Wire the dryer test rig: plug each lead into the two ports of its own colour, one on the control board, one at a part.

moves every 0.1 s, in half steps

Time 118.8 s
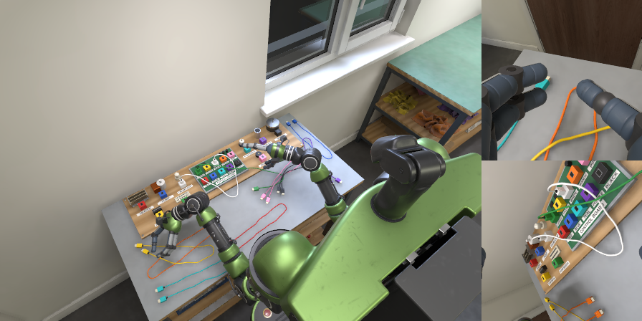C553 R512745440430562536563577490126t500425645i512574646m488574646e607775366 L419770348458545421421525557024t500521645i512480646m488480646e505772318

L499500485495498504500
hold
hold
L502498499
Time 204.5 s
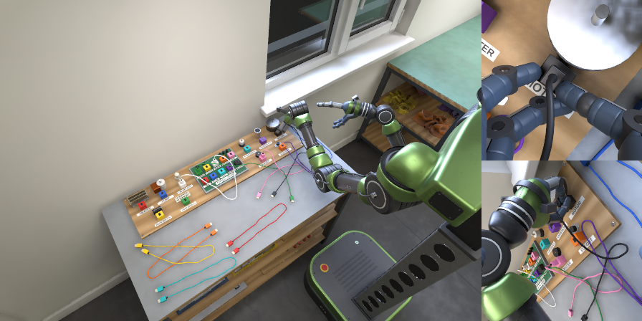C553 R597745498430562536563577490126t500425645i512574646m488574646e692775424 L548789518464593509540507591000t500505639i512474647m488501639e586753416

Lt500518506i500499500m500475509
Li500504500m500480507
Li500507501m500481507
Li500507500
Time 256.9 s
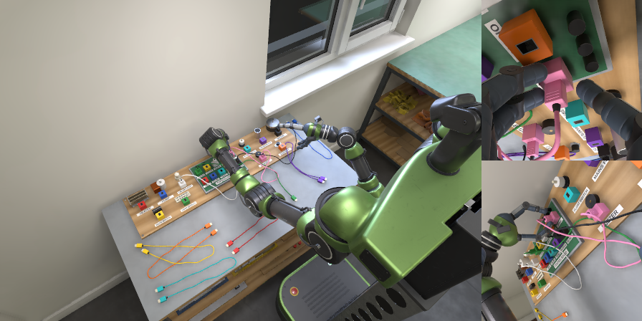C553 R550745467430562536563577490126t500425645i512574646m488574646e646775392 L480786479531594512490491599024t500521645i512480647m488480647e515741385

L501494493
L501494493
L502494495i500496501
hold
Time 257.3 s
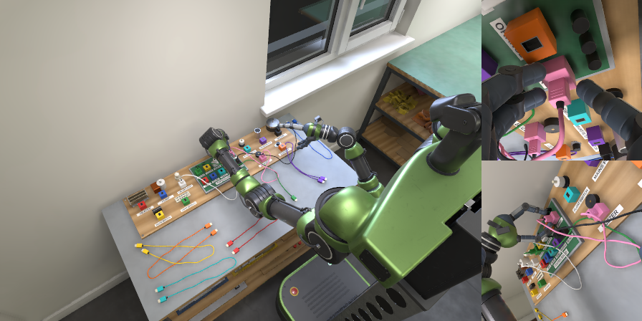C553 R550745467430562536563577490126t500425645i512574646m488574646e646775392 L481785478532594512490491599025t500521645i512479647m488480647e515742384

L501496497i500497501
Li500498500
hold
Li500499500
hold
R509504500503502501500t500509500i500491500m500491500 L499494498i500501500
R520514506506506504500t500513500i500487500m500488500 L499488498
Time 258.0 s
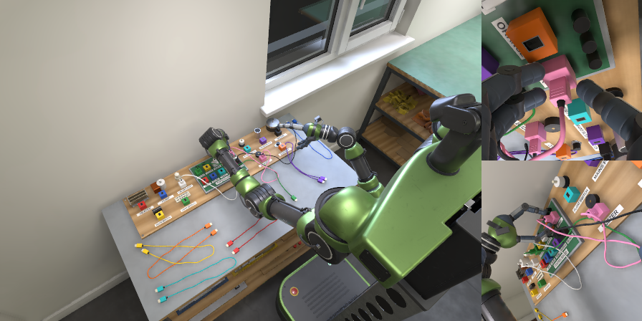C553 R550745467430562536563577490126t500427646i512572647m488572647e646775392 L480785478532594512490491599025t500521645i512478647m488480647e515742384

R541528512511512508500t500512500i500488500m500488500 L496476497
R560540518515520513500t500511500i500489500m500489500 L496460495i500501499
R576548521516526515500t500512500i500489500m500489500 L494450492505500502500i500501499
R585552522518534514500t500511500i500488500m500489500 L497444488512500507500i500501500
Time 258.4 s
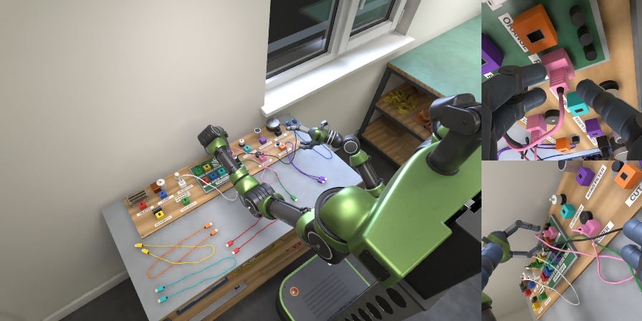C553 R559751470431554547557581490097t500442646i512556647m488557647e654775381 L479780478531594513490490599024t500521645i512479646m488480647e515741384

R590552522518538514500t500511500i500489500m500489500 L512442479525500515500i500501500
R589550520517542512500t500511500i500488500m500489500 L535434466537502522500
R587548521513544509500t500511500i500488500m500489500 L559432452543502526500t500509500i500492500m500491500
R585544520510546506500t500511500i500488500m500488500 L578432441543502526500t500517500i500483500m500483500
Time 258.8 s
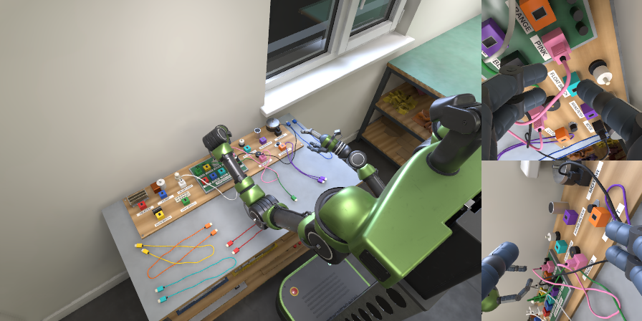C553 R574759474440544567548587486070t500456646i512542647m488544647e665772367 L483769474521593530493471596027t500523645i512479647m488479647e521753375

R581542521507546501500t500512500i500488500m500488500 L589438436542502524500t500524500i500476500m500476500
R576540521504546500500t500512500i500488500m500488500 L594442436542502524500t500527500i500472500m500473500
R573536523501544497500t500512500i500488500m500488500 L594446436542502522500t500528500i500472500m500472500
R570532522497544495500t500513500i500488500m500488500 L594448436540502523500t500527500i500474500m500474500
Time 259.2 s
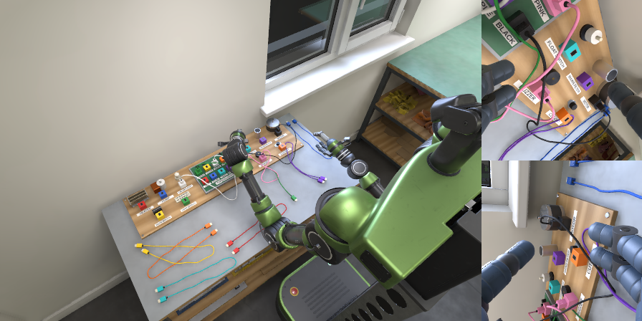C553 R587765478459541581542588477042t500470646i512528647m488530647e670769361 L498759464508585552500448585087t500553646i512449647m488449647e535766360

R568530521494544492500t500506499i500496499m500496499 L594448436540502523500t500519500i500481500m500481500
R565528520490542489500t500518494i500486496m500486496 L594448436537502522500t500514499i500486499m500485499
R561522522489542490500t500504499i500497499m500497499 L585450440534500521500m500492499
R559518523486540489500t500514495i500488497m500488497 L573456448530500517500
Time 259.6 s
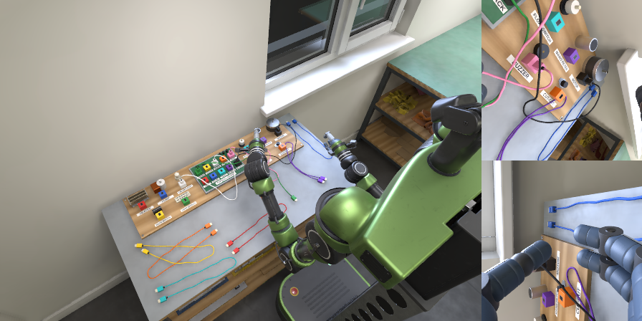C553 R599770483482546587539584463016t500485643i512517645m488518645e671769362 L513750454497572569508431572126t500574645i512427647m488427647e548773343

R559514521484540490500t500494503i500503502m500502502 L557466457524500513500
R556512520483538488500 L543474469518502509500
R556508520481538489500 L527484478512502506500
R556506520481536487500 L515490489
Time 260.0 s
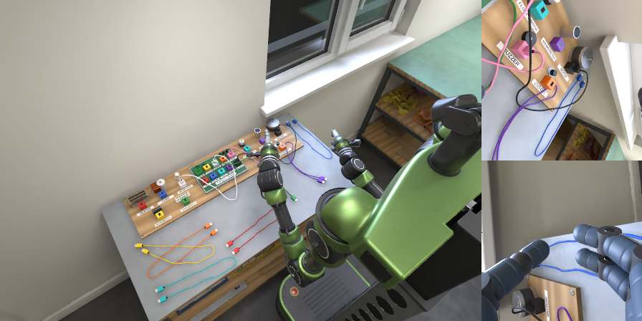C553 R609773486505555583533578447022t500480645i512519646m488519646e668771366 L521745448493563577514424563126t500576645i512426647m488426646e554775333

R556506520479536488500 L506496495
R554504521478536486500
R554504521476534487500 L501500497500500500500
R554502521476534487500
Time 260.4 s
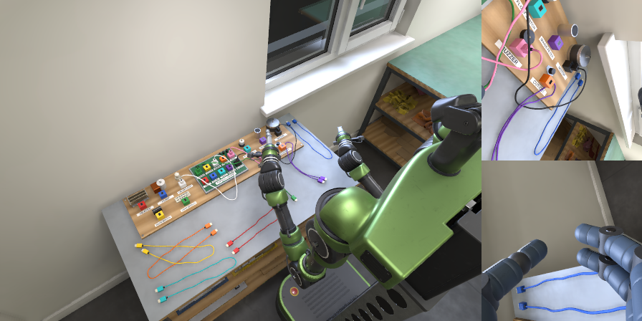C553 R619774490525564573526568431024t500479646i512520647m488520647e662773373 L521744448493562578514423563126t500576645i512426647m488426646e555775332

R554502521474532488500
R554502521474532488500
R552500522474532488500
R553500524474532488500 L502498499
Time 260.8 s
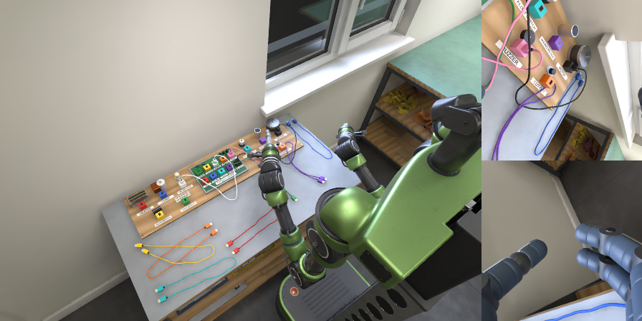C553 R628775494542571556516555418024t500479646i512520647m488520647e654775381 L521744448493562578514423563126t500576645i512426647m488426646e555775332

R553498524473532489500
R555498523473532489500
R555496523473532489500
R557496522473530489500
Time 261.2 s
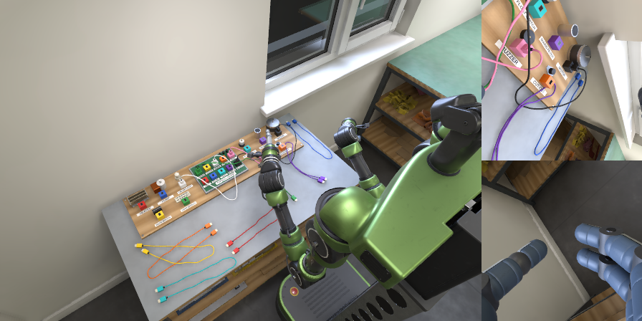C553 R638775497556575535503540408024t500479646i512520647m488520647e646775393 L522744448493562578514423563126t500576645i512426647m488426646e555775332

R557494522473530489500
R556494520471530490500
R556494520471530490500
R556494520471530490500
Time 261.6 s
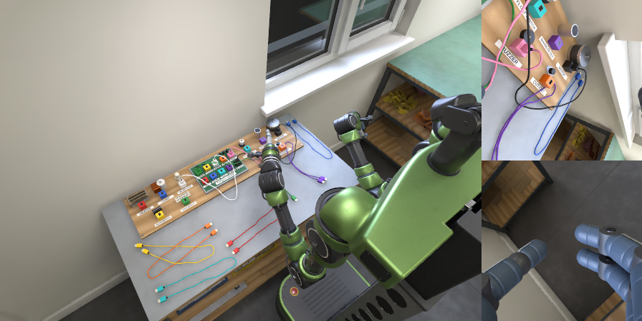C553 R648775501565575511488524404024t500479646i512520647m488520647e641773406 L522744448493562578514423563126t500576645i512426647m488426646e555775332

R557494522471530490500
R557492522472530491500
R559492521472530491500
R559492521472530491500
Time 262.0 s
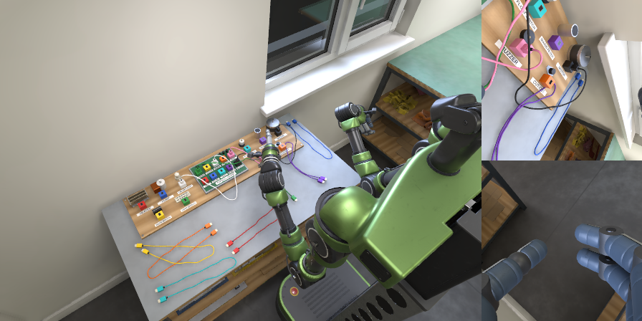C553 R657774504569571486472508404024t500479646i512520647m488520647e639770419 L522744448493562578514423563126t500576645i512426647m488426646e555775332

R559492521472530491500
R559492521472528491500
R560494520472528491500
R560494518469528490500
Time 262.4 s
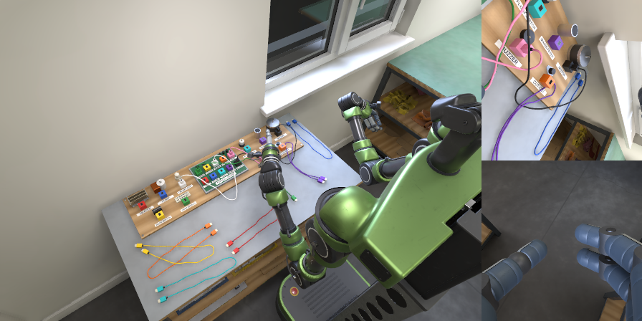C553 R667773507568563463456494410024t500479646i512520647m488520647e639764432 L522744448493562578514423563126t500576645i512426647m488426646e555775332

R561492517469528490500
R563490517471528490500
R560490514474526492500
R553490508477522493500
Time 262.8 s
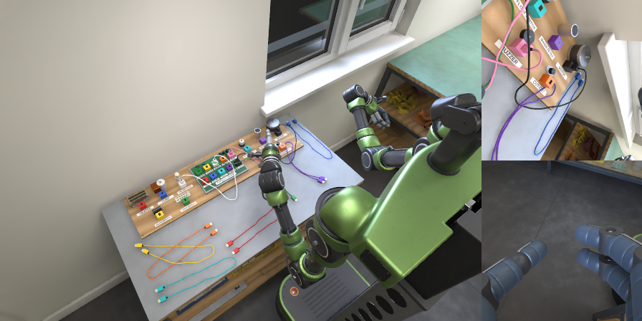C553 R678771510563551441441482421024t500479646i512520647m488520647e642756445 L522744448493562578514423563126t500576645i512426647m488426646e555775332

R540490505482516495500
R532490503485512496500
R520492500490508498500
R511494499495504498500
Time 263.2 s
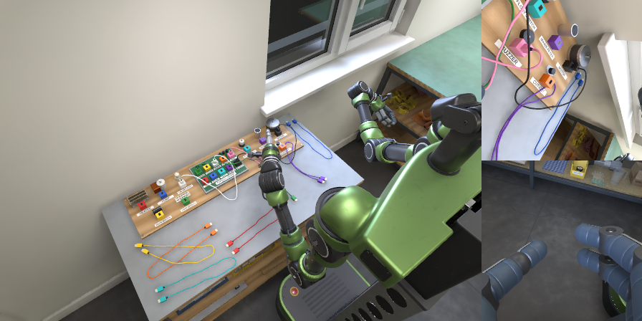C553 R684770511558543431434476429024t500479646i512520647m488520647e645751451 L522744448493562578514423563126t500576645i512426647m488426646e555775332

hold
hold
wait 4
R498500496
hold
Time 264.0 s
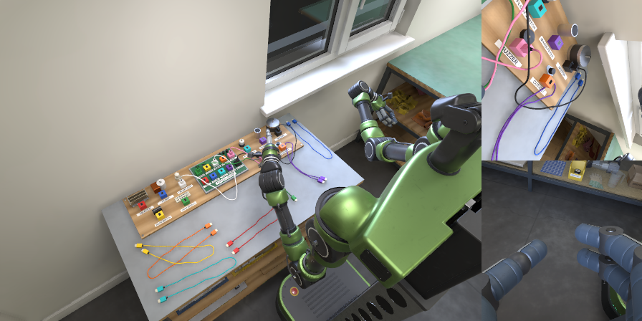C553 R684770511558542430433476429024t500479646i512520647m488520647e645751451 L522744448493562578514423563126t500576645i512426647m488426646e555775332

hold
R499498498
hold
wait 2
B500504500
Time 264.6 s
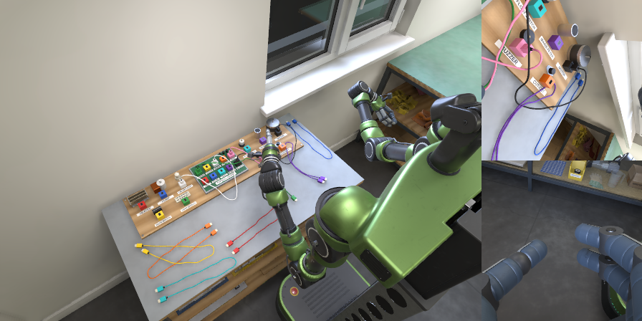C553 R684770511558542430434476429024t500479646i512520647m488520647e645751451 L522744448493562578514423563126t500576645i512426647m488426646e555775332

B500510500
B500518500
B500525500
B500532500
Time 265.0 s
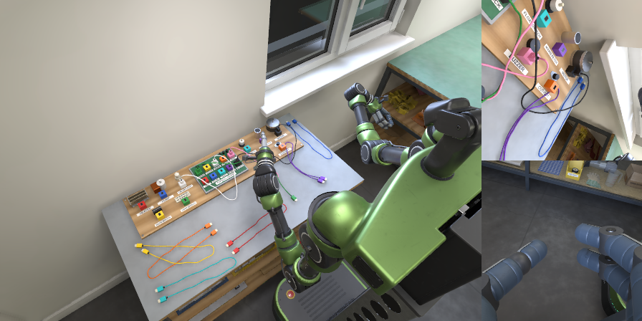C553 R677770506558542430433476429024t500479646i512520647m488520647e640751447 L515744443492562578514423563126t500576645i512426647m488426646e549775328

B500538500
B500545501
B500550501
R498496496 B500555500
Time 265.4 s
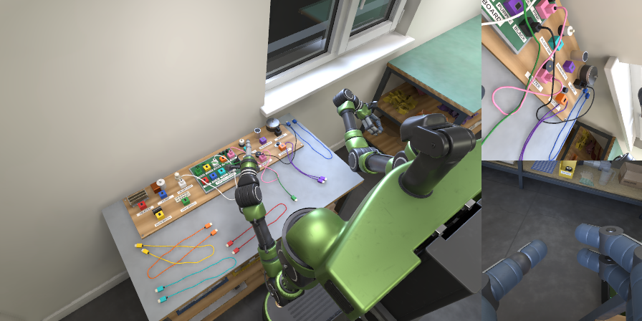C553 R661770495558542431434476429024t500479646i512520647m488520647e624751437 L498744432492562578514423563126t500576645i512426647m488426646e534775318

B500560500
B500564500
B500567501
B500570501
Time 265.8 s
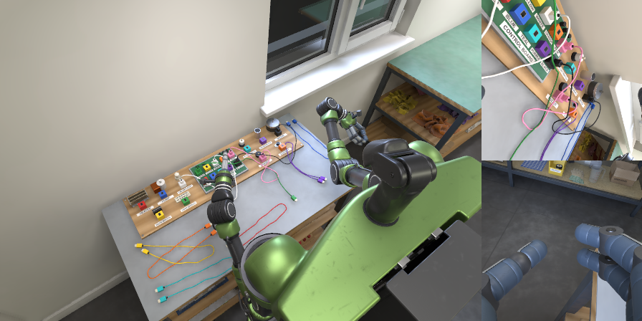C553 R637770480559542431434476429024t500479646i512520647m488520647e602751422 L475744416492562578514423563126t500576645i512426647m488426646e512775303

B500572501
B501574500
B501574500
B500573500
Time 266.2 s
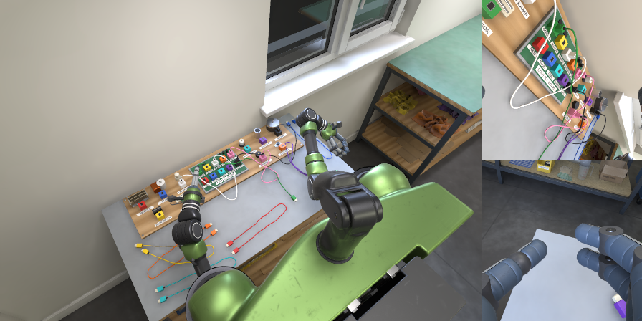C553 R611770462559542431434476429024t500479646i512520647m488520647e576751405 L449744398492562578514423563126t500576645i512426647m488426646e486775285

B500572501
B500571501
B500568500
B500565500
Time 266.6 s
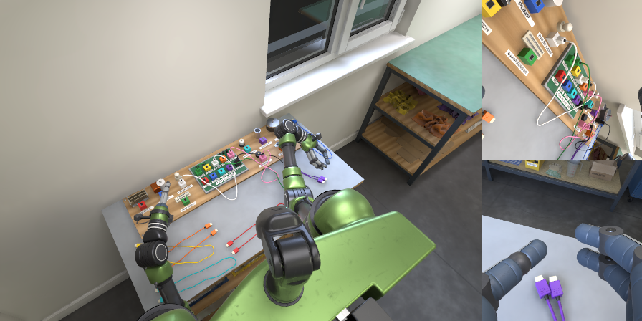C553 R586770445559542431434476429024t500479646i512520647m488520647e551751388 L424744381492562578514423563126t500576645i512426647m488426646e461775268

B500561500
B500556501
B500551501
B500546500
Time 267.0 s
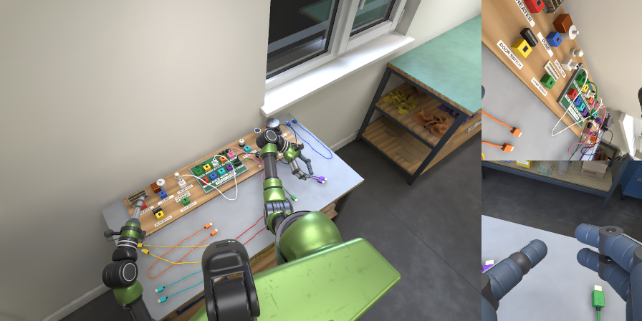C553 R566770432559542431434476429024t500479646i512520647m488520647e530751374 L404744368492562578513423563126t500576645i512426647m488426646e441775254

B500540500
B500533500
B500526500
B500519500
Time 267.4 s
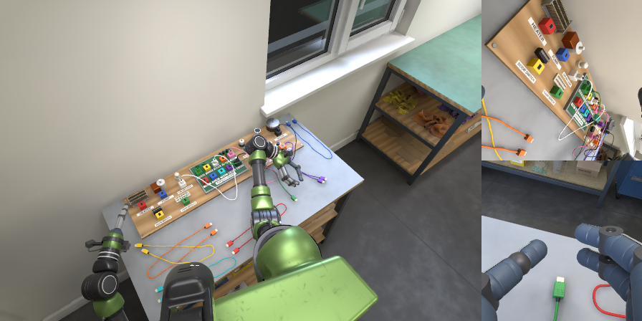C553 R555770425559542431434476429024t500479646i512520647m488520647e518751365 L393744360492562578513423563126t500576645i512426647m488426646e428775246

B500512500
hold
hold
hold
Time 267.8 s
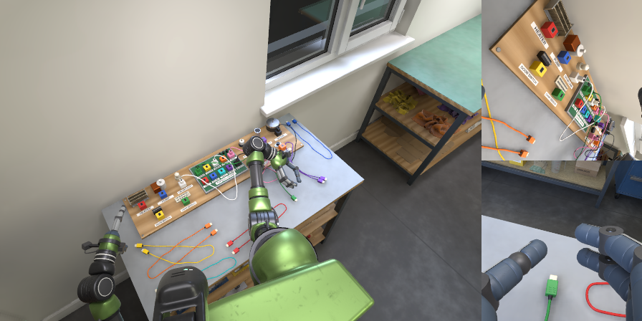C553 R554770424559542431434476429024t500479646i512520647m488520647e515751364 L392744359492562578514423563126t500576645i512426647m488426646e426775244

R501528497503494501500
R499554494504490505500
R498576490507484506500
R500580491507484506500
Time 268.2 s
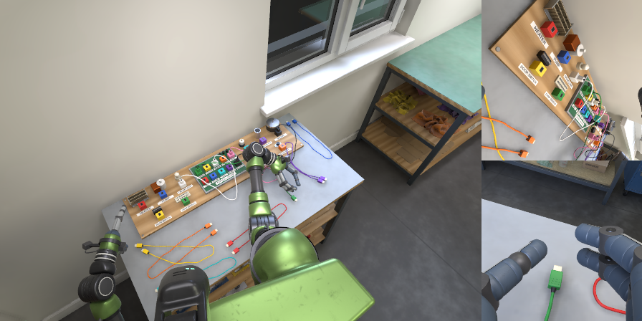C553 R554779423562545436439476425024t500479646i512520647m488520647e515754361 L392744359492562578513423563126t500576645i512426647m488426646e426775244

R500584491507484506500
R501582493507484506500
R501570493
R500554496
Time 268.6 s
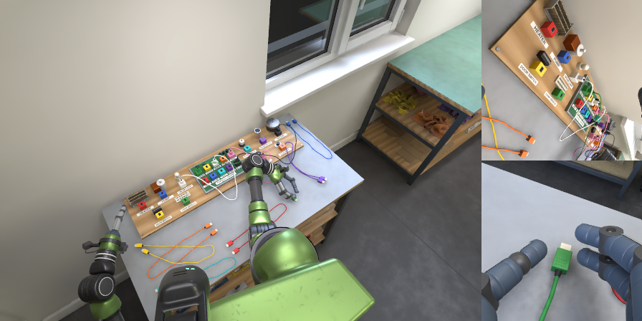C553 R554793423566548442446477419024t500479646i512520647m488520647e515758355 L392744359492562578514423563126t500576645i512426647m488426646e426775244

R501536497
R499524498
R499514498
R499506498
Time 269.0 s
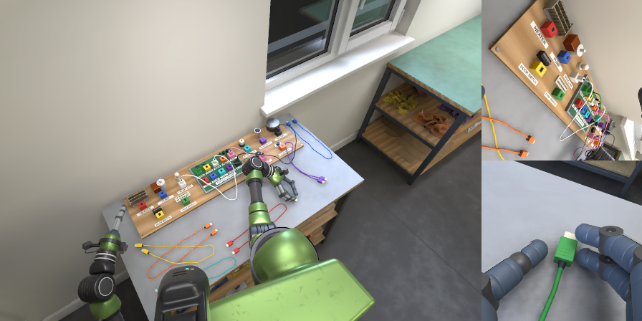C553 R554797423566548442446477419023t500479645i512520647m488520647e515758355 L392744359492562578514423563126t500576645i512426647m488426646e426775244

hold
hold
Rt500504500i500496500m500496500
Rt500505500i500495500m500495500
Ri500495500
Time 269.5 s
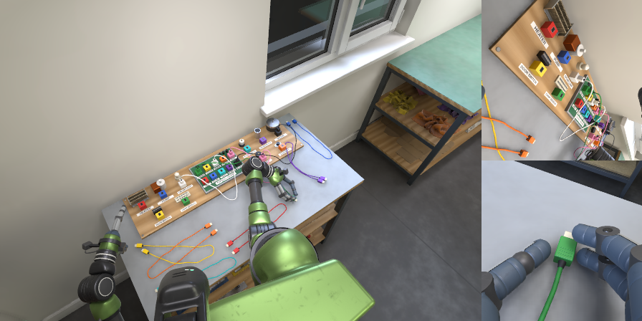C553 R554797423566548442446477419018t500483645i512516647m488519647e515758355 L392744359492562578513423563126t500576645i512426647m488426646e426775244

Rt500505500i500495500m500494500
Rt500505500i500495500m500494499
Rt500505500i500495500m500493499
Rt500505500i500495500m500493499
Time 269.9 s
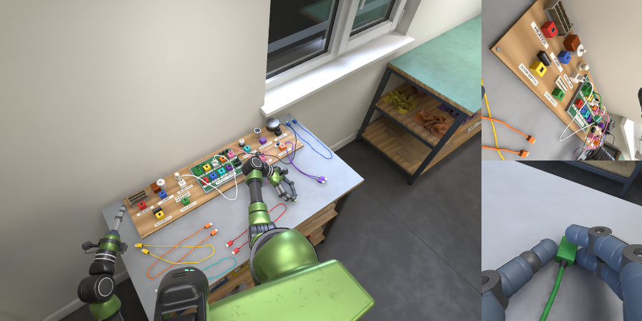C553 R554797423566548442446477419009t500488646i512511647m488519648e515758355 L392744359492562578513423563126t500576645i512426647m488426646e426775244

Rt500505500i500495500
Rt500499500i500495500m500497499
Rt500501499i500499499m500496498
Rt500516492i500489495m500484494
